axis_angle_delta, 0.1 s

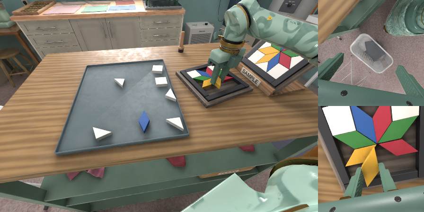R 432 -443 988, 0 -1 -100, -5 -100 1, 32. L 300 317 1082, 1 0 -100, -97 -26 -1, 110. Base. Head -28 48. Camera 161 -37 1310, 59 -31 -74, -47 -88 0

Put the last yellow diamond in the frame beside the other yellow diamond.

right position: -0.2 -0.7 -0.4; rotation: 0.14 0.02 -0.99 0.8; gripper: 2.2
left position: 0.0 0.0 0.0
base: 0.0 0.0 0.0
